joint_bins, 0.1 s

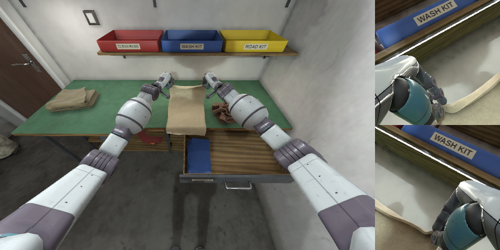R joints 69 27 -47 72 12 -17 39, 1016 -126 973, 67 22 -71, 68 22 70, 0, tips 20 48 152, 25 68 154, 6 68 154. L joints 62 19 -30 72 26 -21 8, 1016 120 971, 66 -21 -72, -68 22 -70, 0, tips 22 -51 152, 34 -68 156, 7 -66 153. Torso joints 498. Base. Head 0 49. Camera 182 0 1464, 66 0 -75, 0 -100 0

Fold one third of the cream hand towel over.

133 125 122 117 134 133 127 0 128 128 128 128 128 128 128 128 128 132 127 123 117 133 134 125 0 128 128 128 128 128 128 128 128 128 128 128 128 128 128 128
